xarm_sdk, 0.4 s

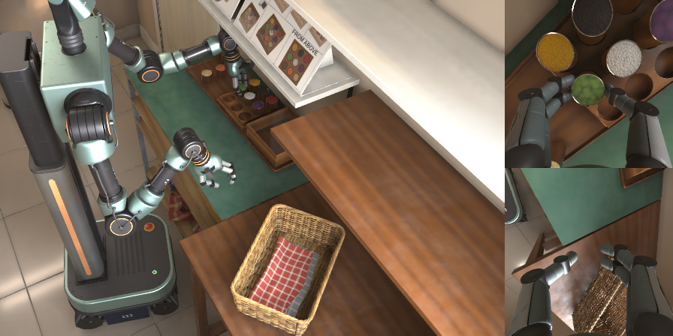R 428 -248 173, 43 7 -90, 90 0 43, 33, tips 0 -26 145, 12 25 147, -12 25 146. L 608 313 56, 21 -10 -97, -42 -91 0, 38, tips 0 28 145, 12 -27 146, -12 -27 146. Base. Camera 247 -1308 1484, 16 63 -76, 97 -22 3
right.set_servo_cartesian([427.8, -248.1, 172.6, 154.7, -3.6, 91.5])
right.set_gripper_position(225)
right.move_thumb(0.0, -25.9, 145.4)
right.move_index(11.5, 24.7, 146.6)
right.move_middle(-11.5, 24.5, 146.3)
left.set_servo_cartesian([607.9, 312.7, 55.9, -179.9, -13.2, -24.8])
left.set_gripper_position(257)
left.move_thumb(0.0, 27.8, 145.0)
left.move_index(11.5, -27.5, 146.3)
left.move_middle(-11.5, -27.5, 146.1)
base.move(0.0, 0.0, 0.0)

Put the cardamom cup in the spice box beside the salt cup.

right.set_servo_cartesian([427.8, -248.0, 172.6, 154.7, -3.6, 91.5])
right.set_gripper_position(226)
right.move_thumb(0.0, -26.0, 145.4)
right.move_index(11.5, 24.8, 146.5)
right.move_middle(-11.5, 24.6, 146.3)
left.set_servo_cartesian([607.7, 312.7, 56.8, -180.0, -13.2, -24.8])
left.set_gripper_position(326)
left.move_thumb(0.0, 33.1, 145.4)
left.move_index(11.5, -31.9, 146.5)
left.move_middle(-11.5, -31.9, 146.3)
base.move(0.0, -0.1, 0.0)
